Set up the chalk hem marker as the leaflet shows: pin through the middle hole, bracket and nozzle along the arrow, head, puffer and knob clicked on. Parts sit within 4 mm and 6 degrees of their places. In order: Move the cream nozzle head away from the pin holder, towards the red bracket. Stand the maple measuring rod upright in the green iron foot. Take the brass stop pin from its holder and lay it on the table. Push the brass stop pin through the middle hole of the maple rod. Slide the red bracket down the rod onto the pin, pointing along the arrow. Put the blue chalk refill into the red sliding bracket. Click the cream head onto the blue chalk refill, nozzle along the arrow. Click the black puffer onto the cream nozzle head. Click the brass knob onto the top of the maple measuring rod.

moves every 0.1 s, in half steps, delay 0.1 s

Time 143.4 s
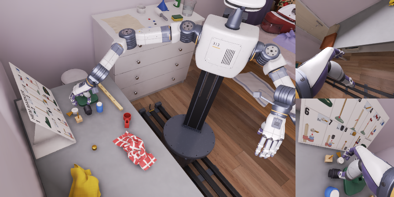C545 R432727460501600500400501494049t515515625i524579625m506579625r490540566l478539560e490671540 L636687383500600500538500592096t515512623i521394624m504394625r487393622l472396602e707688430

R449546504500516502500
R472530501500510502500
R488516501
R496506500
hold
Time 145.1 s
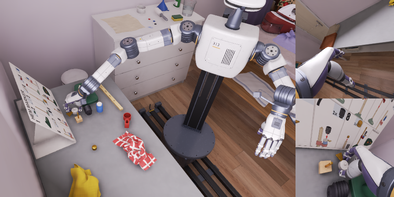C545 R422744461500600500400500504037t515521625i524573625m506573625r490540566l478539560e493678528 L636687383500600500538500592096t515512623i521394624m504394625r487393622l472396602e707688430

Rt500500499i500495500m500495500
Rt500502499i500499500m500499500
Rt501507498i500499499m500499499r500500499
Rt501513498i500498499m500498499r500500497l501500497
Rt501514497i499495499m500495498
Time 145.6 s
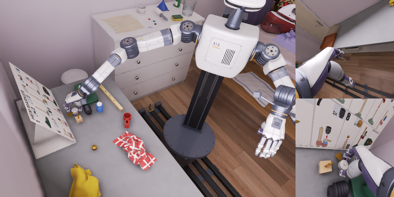C545 R422744461500600500400500504032t515523624i524569625m506570625r490540566l478539560e493678528 L636687383500600500538500592096t515512623i521394624m504394625r487393622l472396602e707688430

Rt501512498m500494498r500500497
Rt500507499i499496499m500495498r500500497l501501497
hold
Rr500500497
R500496500m500496499r500501497l500500498
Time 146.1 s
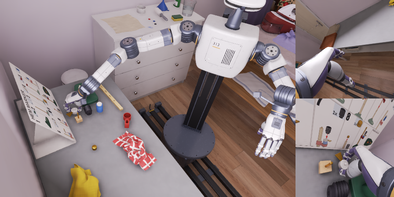C545 R422744461500600500400500504030t515524624i523569625m506570625r490540561l479540555e493678528 L636687383500600500538500592096t515512623i521394624m504394625r487393622l472396602e707688430

R500492500
R500484500
R502472498500504500500r500501498l500501498
R506458497500510500500
R513444492500518500500
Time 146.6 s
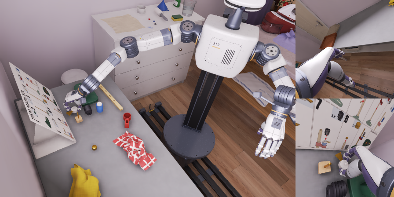C545 R423740461500600500400500505030t515524624i523569625m506570625r490541558l479540553e493677529 L636687383500600500538500592096t515512623i521394624m504394625r487393622l472396602e707688430

R519434490500528500500
R526430485500534500500t501509498r500501499l500501500
R532430484502538500500t501510498
R537434480502540500500t501511498i500496500m500495499
R541436479502540500500t501512497i500495499
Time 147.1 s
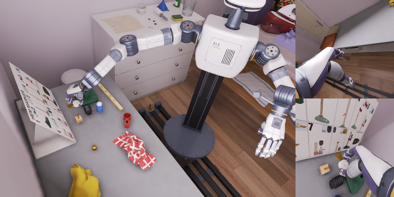C545 R427726459500600500404500527030t515524624i523569625m506570625r490542556l478542551e492672524 L636687383500600500538500592096t515512623i521394624m504394625r487393622l472396602e707688430

R545442475502540500500m500494498l500500499
R552450472502540500500e513466443
R558466471502540500500t501511498e515466443
R560482469502540500500e519468442
R562510467502538500500e525486443
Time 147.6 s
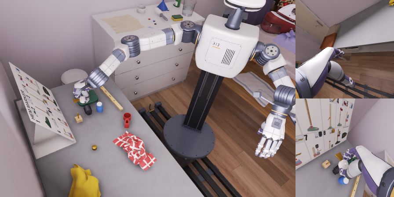C545 R439711453499600501419499559029t515525624i524569625m506570625r490543556l478542551e495665512 L636687383500600500538500592096t515512623i521394624m504394625r487393622l472396602e707688430

R563532465500536500500
R562558467500526498500t502509498i499496499m500495499
R560578469500518498500t501508498i499497499m500496499
R553590474500510500500
R545592477500504500500l501500501
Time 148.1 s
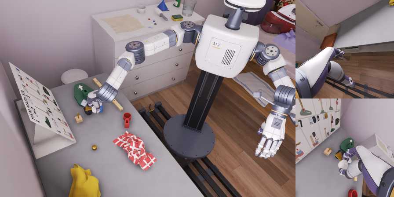C545 R457720444500600502441498581030t515525624i524569625m506570625r490543556l478542551e502668499 L636687383500600500538500592096t515512623i521394624m504394625r487393622l472396602e707688430

R532580484
R524566487
R513548494500500500500
R506534497
R500522500
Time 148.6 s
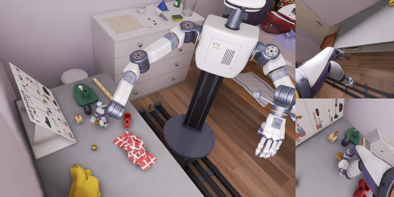C545 R465740439499600502443498582030t515525624i524569625m506570625r490543556l478542551e509677494 L636687383500600500538500592096t515512623i521394624m504394625r487393622l472396602e707688430

R500516500
R500510500
R500506500
hold
hold
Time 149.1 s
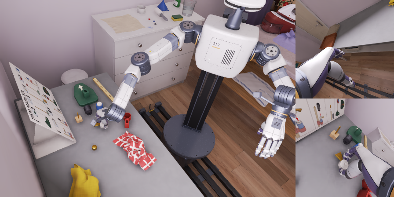C545 R465744439499600502443498582030t515525624i524569625m506570625r490543556l478542551e510678493 L636687383500600500538500592096t515512623i521394624m504394625r487393622l472396602e707688430

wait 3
Rt500504499i500498500m500498499
R500500500500502500500t501500500i500499500m500499500
Rt500498500i500502500m500502500
Rt500496500i500505500m500504500
Rt500491500i500510500m500509500r500499502l500499501
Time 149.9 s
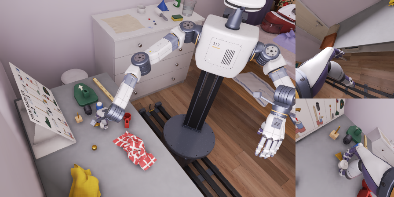C545 R465744439499600502443498582033t515523624i524570625m506571625r490543556l478542551e510678493 L636687383500600500538500592096t515512623i521394624m504394625r487393622l472396602e707688430

Ri500507500m500507500r500497503l500500503
R500494500t500495500r500498506l500499504
R500486500t500505500i500496500m500495500r500499508l501498507
R500470500m500495500
R502456502500496500500i500496500m500495500
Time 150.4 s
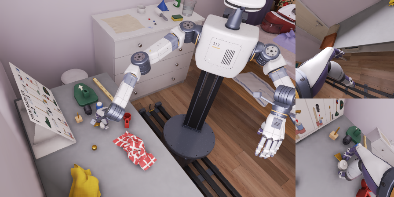C545 R465742439499600502443498582043t515518624i524576625m506576625r490540564l479540557e510678493 L636687383500600500538500592096t515512623i521394624m504394625r487393622l472396602e707688430

R505444511500490500500i500499500m500499500
R508438521500482500500t500506499i500498500m500497499r500500499l500500499
R512438532500472500500t500501500i500499500m500499500r499500500l500499500
R515438542500464498500t500505499i500497500m500497499r500500499l500500499e447464584
R516442548500462498500t499500500i500499500m500500501r500500501l500500501e451452589
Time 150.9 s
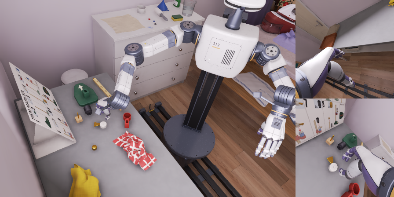C545 R466728443499600502433498574033t516524624i524573625m506572625r490540565l479539559e500672504 L636687383500600500538500592096t515512623i521394624m504394625r487393622l472396602e707688430

R518444553500460498500t499498500e457448585
R518446555500460498500
R516448554500460498500
R513450558500460498500
R513456560500460498500
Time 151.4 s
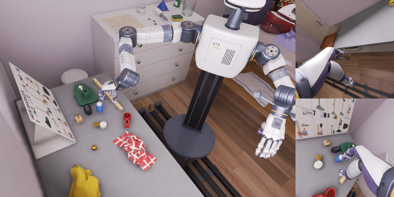C545 R471713458499600501410498543035t515522624i524572625m506572626r490540566l479539560e490662527 L636687383500600500538500592096t515512623i521394624m504394625r487393622l472396602e707688430

R510462566500460498500
R508470569500460498500
R501484571500462498500
R497498572500460500500
R494514570500460500500
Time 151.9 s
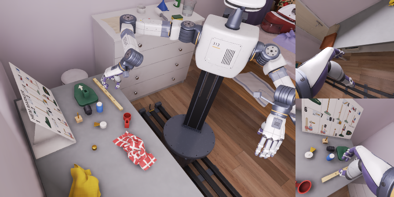C545 R473705476499600501400499508035t515522624i524572625m506572626r490540566l479539560e488657554 L636687383500600500538500592096t515512623i521394624m504394625r487393622l472396602e707688430

R490526567500460498500
R485540559500460498500
R482550552500460500500
R480558546498460500500
R477562540498462498500
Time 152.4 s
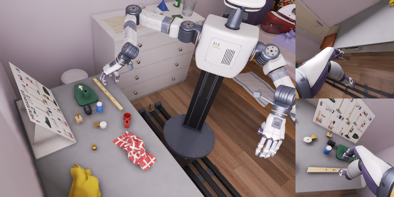C545 R470713490499600501403500475035t515522624i524572625m506572626r490540566l479539560e495653579 L636687383500600500538500592096t515512623i521394624m504394625r487393622l472396602e707688430

R476566535498462498500
R476568531500462500500
R479564524500466500500
R484556518498474500500
R491540511498484500500
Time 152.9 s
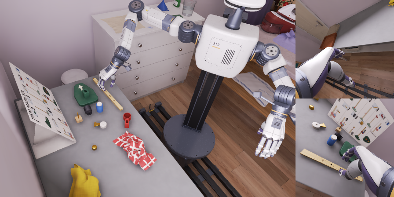C545 R464731499500600501418501442035t515522624i524572625m506572626r490540566l479539560e500650588 L636687383500600500538500592096t515512623i521394624m504394625r487393622l472396602e707688430

R495526505500492500500
hold
R500504500
hold
hold
hold
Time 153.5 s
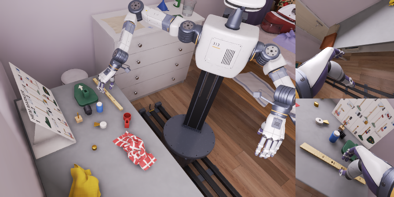C545 R463736500500600500422500438035t515522624i524572625m506572626r490540566l479539560e500650588 L636687383500600500538500592096t515512623i521394624m504394625r487393622l472396602e707688430

R500508500
R500518500
R500532500500502500500
R500538500t500504500i500496500m500494499
R502530500498500500500
R502518500i500496500
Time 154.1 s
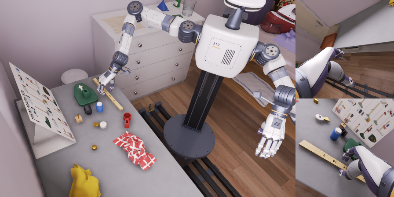C545 R463741500500600500421500438033t515523624i524571625m506571626r490540566l479539560e498651585 L636687383500600500538500592096t515512623i521394624m504394625r487393622l472396602e707688430

R500506500t500503500i500496500m500496500
Rt500503500i500496500m500496500
Rt500503500i500496500m500496500
Rt500503500i500496500m500496500
Rt500504500i500496500m500496500
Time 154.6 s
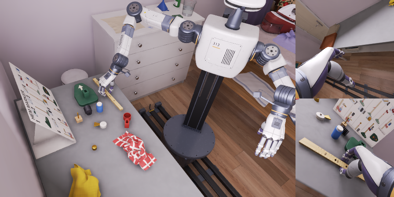C545 R463744500500600500421500438022t515527624i524565625m506564625r490540566l479539560e498651585 L636687383500600500538500592096t515512623i521394624m504394625r487393622l472396602e707688430

Rt500499500i500496500m500496500
Ri500495500m500501500
Rt500504499i500499499m500499499
Rt501511498i499499499m500498499r500500498l500500498
Rt501515497i499498499m500495498r500500497l501500497
